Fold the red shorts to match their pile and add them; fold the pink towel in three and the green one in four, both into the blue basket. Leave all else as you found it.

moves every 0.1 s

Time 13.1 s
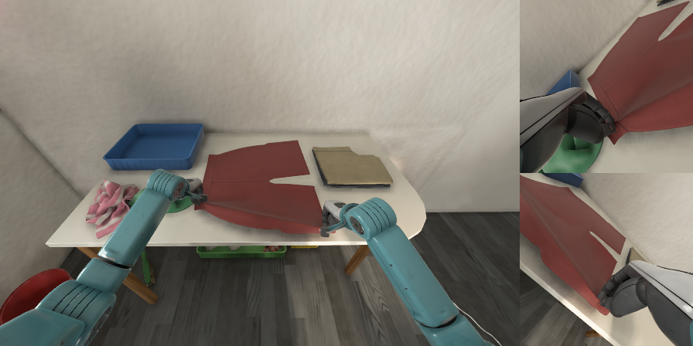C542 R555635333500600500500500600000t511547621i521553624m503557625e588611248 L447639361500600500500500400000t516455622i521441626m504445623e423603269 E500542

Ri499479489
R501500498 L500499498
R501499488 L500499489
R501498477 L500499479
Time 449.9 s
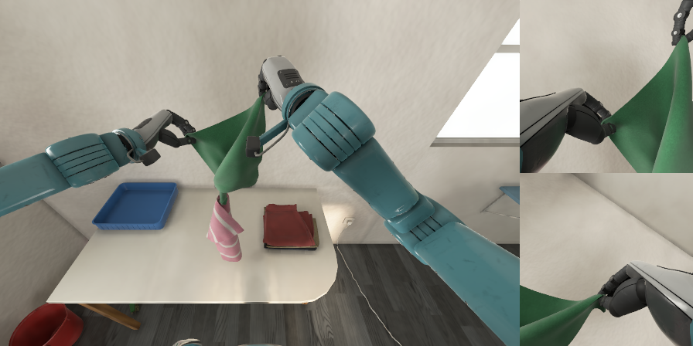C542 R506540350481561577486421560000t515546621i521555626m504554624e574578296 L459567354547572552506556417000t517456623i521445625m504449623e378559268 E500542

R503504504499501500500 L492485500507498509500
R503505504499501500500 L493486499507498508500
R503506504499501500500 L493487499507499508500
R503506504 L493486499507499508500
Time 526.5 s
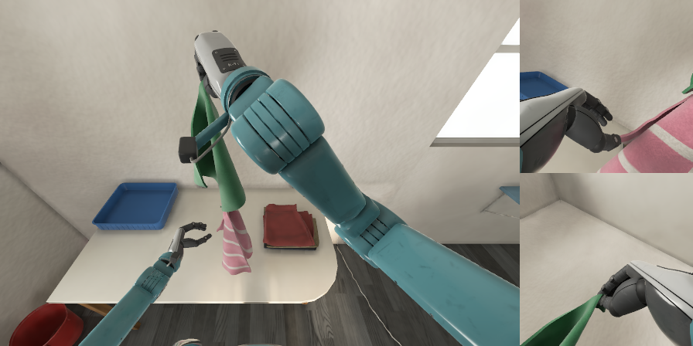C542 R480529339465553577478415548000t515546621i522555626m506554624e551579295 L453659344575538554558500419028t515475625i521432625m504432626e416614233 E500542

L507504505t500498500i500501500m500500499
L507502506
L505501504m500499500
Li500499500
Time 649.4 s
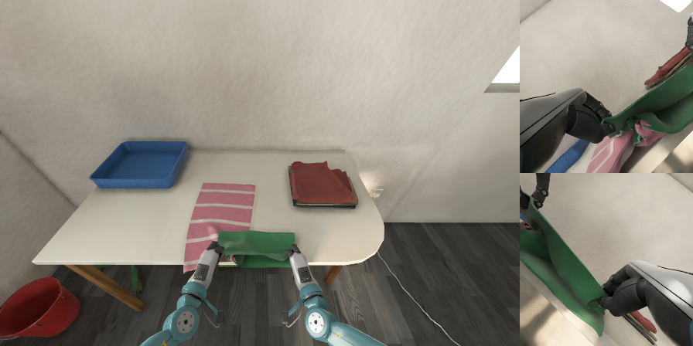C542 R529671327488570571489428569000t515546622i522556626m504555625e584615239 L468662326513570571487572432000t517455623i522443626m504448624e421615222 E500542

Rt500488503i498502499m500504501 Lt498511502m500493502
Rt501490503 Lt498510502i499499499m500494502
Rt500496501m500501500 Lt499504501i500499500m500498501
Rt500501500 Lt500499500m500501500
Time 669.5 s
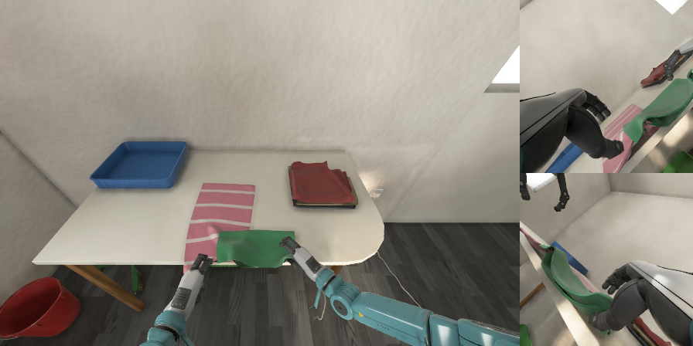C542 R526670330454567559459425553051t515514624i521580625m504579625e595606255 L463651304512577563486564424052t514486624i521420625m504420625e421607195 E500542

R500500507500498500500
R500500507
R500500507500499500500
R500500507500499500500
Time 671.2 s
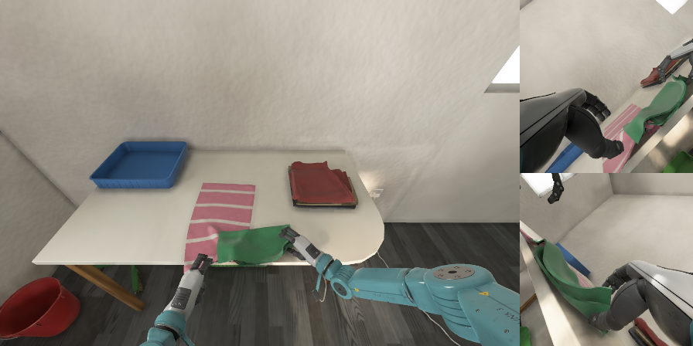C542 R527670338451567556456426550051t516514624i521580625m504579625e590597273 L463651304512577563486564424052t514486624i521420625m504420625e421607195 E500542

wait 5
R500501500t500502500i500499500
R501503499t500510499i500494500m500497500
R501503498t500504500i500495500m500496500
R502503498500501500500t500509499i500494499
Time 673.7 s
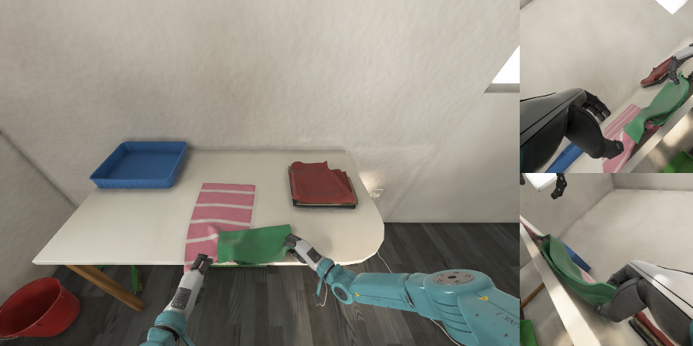C542 R529673337454569555456428554009t515534624i521557625m504557625e590599272 L463651304512577563486564424052t514486624i521420625m504420625e421607195 E500542

R500500500t500504500i500495500m500496500
Rt500504500i500495500m500495500
Rt500505500i500494500m500495500
Rt500507500i500494499m500495500
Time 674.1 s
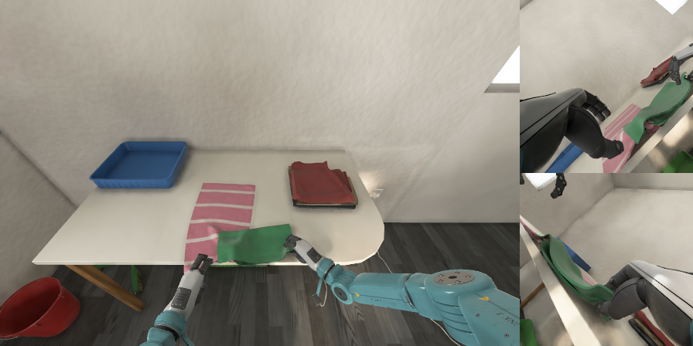C542 R529673337454569555456428554005t515534626i522553626m504554626e590598272 L463651304512577563486564424052t514486624i521420625m504420625e421607195 E500542

Rt500503499i500493498m500494499
Rm500493499
Rt502522493i498487495m501493496
Rt504537485i497479490m501490493
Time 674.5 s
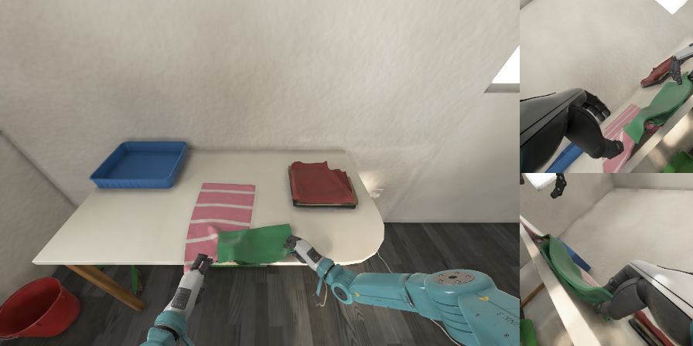C542 R529673337454569555456428554003t515533626i522551626m504552626e590598272 L463651304512577563486564424052t514486624i521420625m504420625e421607195 E500542

Rt506546476i496473485m501486491
hold
hold
Rm499484491
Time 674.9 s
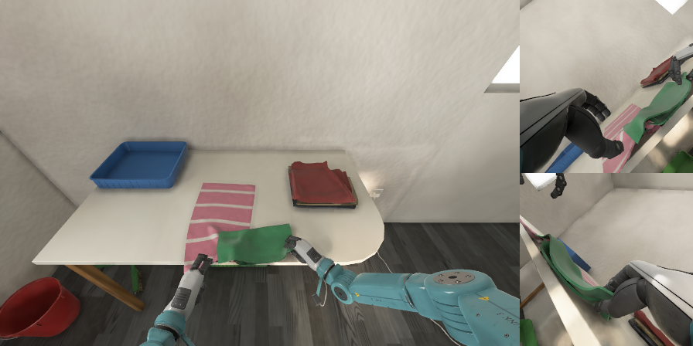C542 R529673337454569555456428554002t516535625i521551626m507553627e590598272 L463651304512577563486564424052t514486624i521420625m504420625e421607195 E500542

hold
hold
hold
hold
R498494499502499495500 L497500499
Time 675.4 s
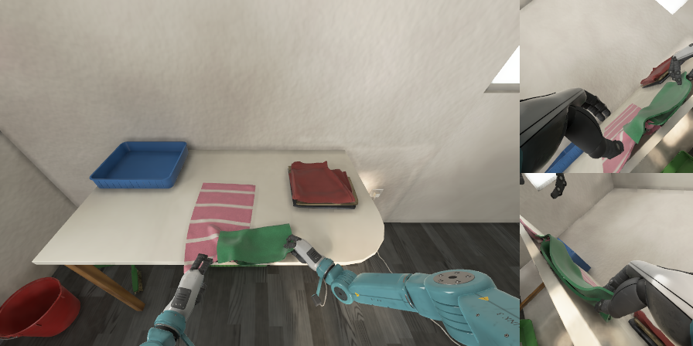C542 R529673337454569555456428554002t515535625i521551626m503553627e590598272 L463651304512577563486564424052t514486624i521420625m504420625e421607195 E500542

R495488498504498491500 L494500499499501500500
R494484499505498490500 L491500498
R493485498505497490500 L490500498499501500500
R492485498505497490500 L489500498499501501500
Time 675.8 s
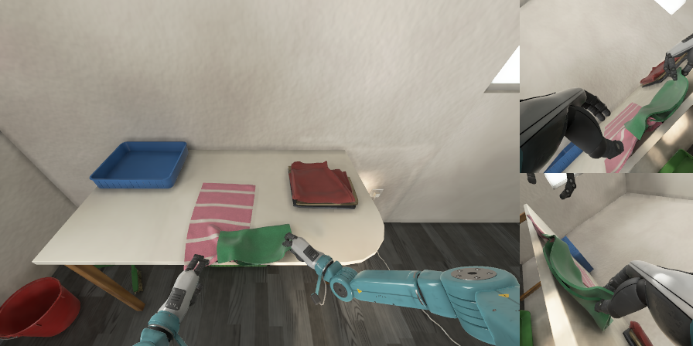C542 R526668336462572558445432548002t515535625i521551626m503553627e596595272 L460651303513578562485563424052t514486624i521420625m504420625e419606194 E500542

R491486498505497490500 L488500498499501501500
R490486498505498490500e507493502 L487500498499501500500
R490486498506497490500 L486500498499501500500
R489487497506495490500 L484500498498502500500
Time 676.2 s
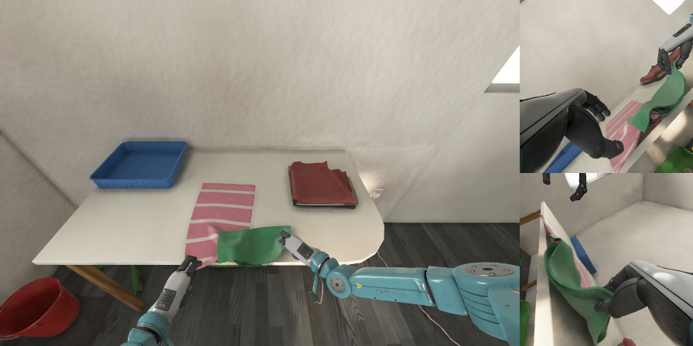C542 R523662335470572563433437540002t516535625i521551626m502553626e599592273 L455651303513579560484562423052t514486624i521420625m504420625e414604194 E500542

R489487498506494490500 L482500498
R488486498506493490500 L480501498498501501500
R487487498507492490500 L479501497497501501500
R485488498507492490500 L478501497497501501500e479489502
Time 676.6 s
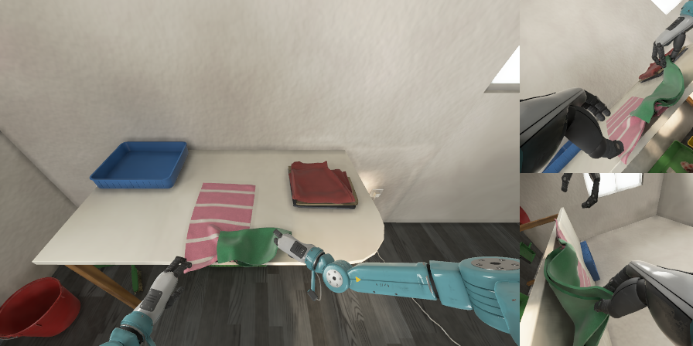C542 R518656335475570567421445528002t516535625i521551626m502552626e601589274 L446651302514581557481559421052t514486624i521420625m504420625e407600194 E500542

R484488498506492490500 L477502497498501501500e486490499
R484490497506493490500 L478502497498501501500e491492497
R484491498506493490500 L480502497498501500500e494494497
R484493497505492490500 L482503498498501500500e499496495
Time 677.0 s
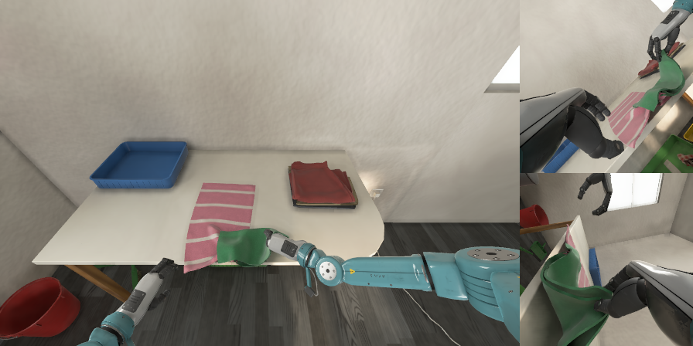C542 R511652334477567570411456514002t517535625i521551626m503552626e599587278 L437651300514583555480556420052t514486624i521420625m504420625e402597193 E500542

R484493498504491490500 L483503498e505498495
R484494498503491490500 L484502498499500500500e511502494
R484495498503492490500 L484503498498500501500e511503493
R482495498503492490500 L484503499499501500500e510503495
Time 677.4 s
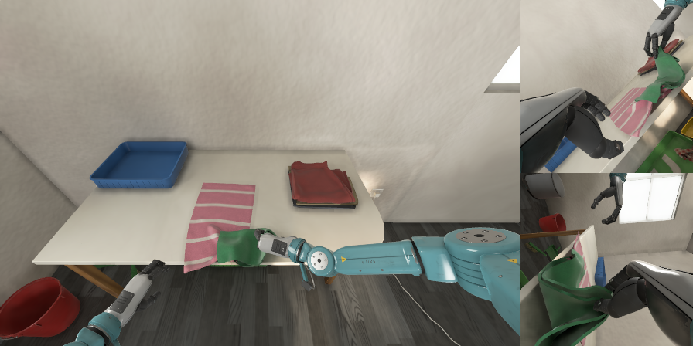C542 R504649333478567571405469500001t517535625i521551626m503552626e595582284 L431653300514584553479554419052t514486624i521420625m504420625e405597191 E500542

R481496497503492490500 L484504499499501500500e506502498
R481497497503491490500 L486503499e503501499
R483498498503492491500 L488503499499500501500e502501499
R489499499502495494500t503543477 L493502499e501501500
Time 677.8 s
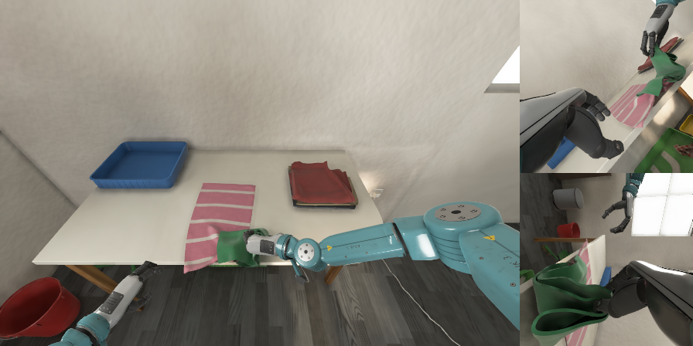C542 R497648332479566572402483487001t518535625i521551626m503551626e588576292 L425654299514585551478553418052t514486624i521420625m504420625e407598190 E500542

hold
hold
hold
hold
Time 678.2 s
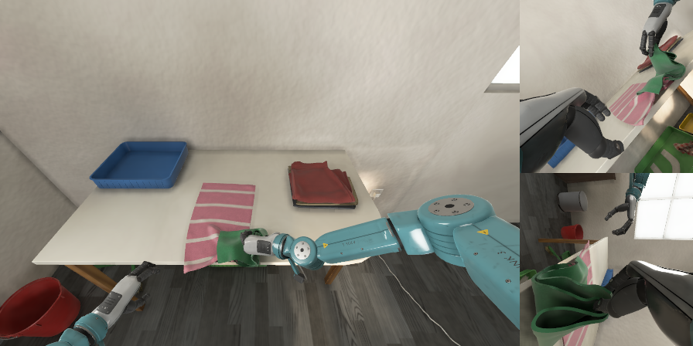C542 R496648332479566572402485486001t518535625i521551626m503551626e586574293 L424654299514585551478553418052t514486624i521420625m504420625e407598190 E500542

hold
hold
L500501500
hold
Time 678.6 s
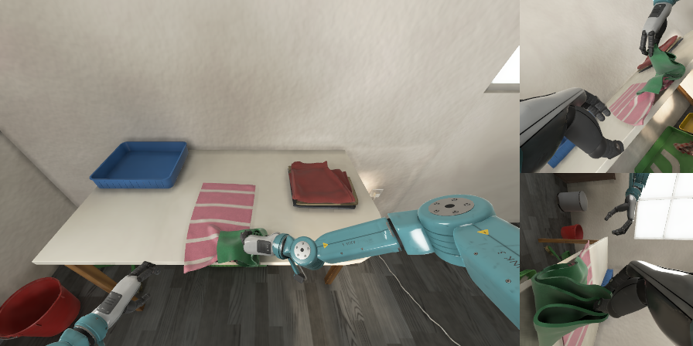C542 R496648332479566572402485486001t518535625i521551626m503551626e586574293 L424654299514585551477553418052t514486624i521420625m504420625e407598190 E500542

hold
hold
R493500503501495496500
R487501506503491492500
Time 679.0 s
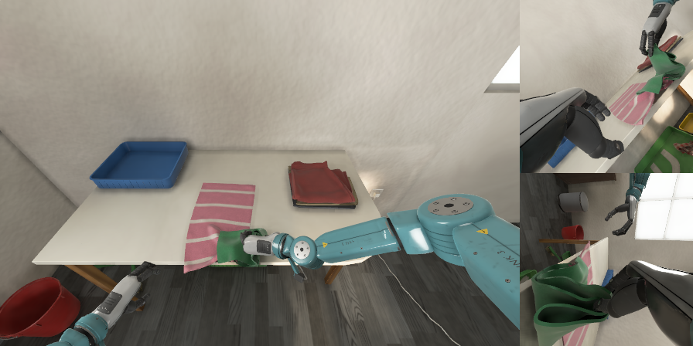C542 R495648332479566572402487483001t518535625i521551626m503551626e585573294 L424655299514585551477553418052t514486624i521420625m504420625e407598190 E500542

R483501507503489490500
R483502505503488490500
R484502503503488491500
R485503502503489491500
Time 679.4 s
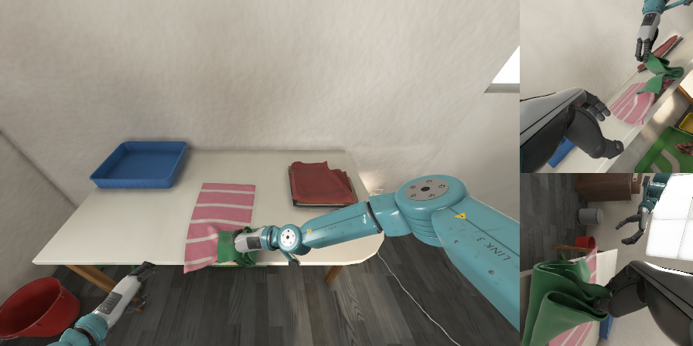C542 R488649334476566571406501467000t519536625i521551626m503551626e575568299 L424655299514585551478553418052t514486624i521420625m504420625e407598190 E500542

R485503501503489490500
R484503500503490490500
R484505499503495491500e467487505
R484506497503502491500e462487503
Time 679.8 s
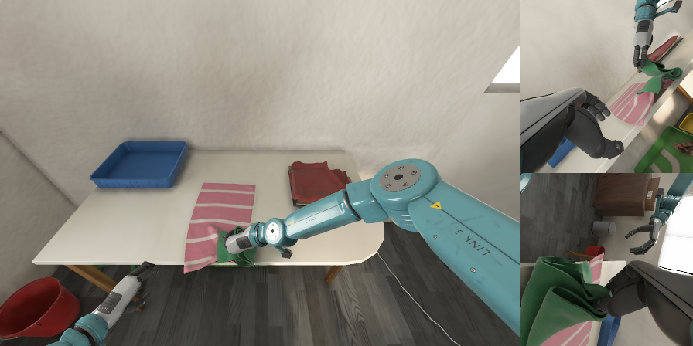C542 R481650335476566571412515455000t519536625i521551626m503550625e562562302 L424655299514585551478553418052t514486624i521420625m504420625e407598190 E500542

R484508495503506491500e458488500
R484510493504506491500e457492496
R484513491504506491500e459498492
R485514489504506491500e461503490
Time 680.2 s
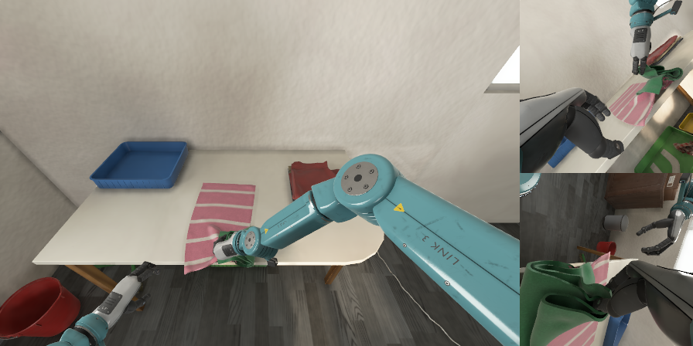C542 R475655332490564576411529464000t520536625i521551626m503550625e545559301 L424655299514585551477553418052t514486624i521420625m504420625e408598190 E500542

R485515487504506491500e462506487
R486515487503506491500e468510486
R491509491502504494500m502488493
R497503496
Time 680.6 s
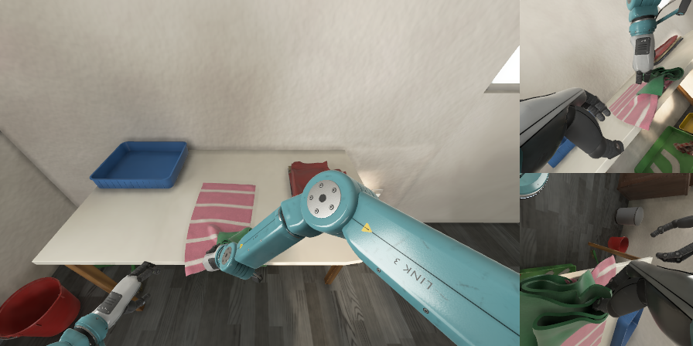C542 R470660328503561579413541472000t520536625i521551626m504550625e533562296 L424655299514585551478553418052t514486624i521420625m504420625e408598190 E500542

hold
hold
hold
hold
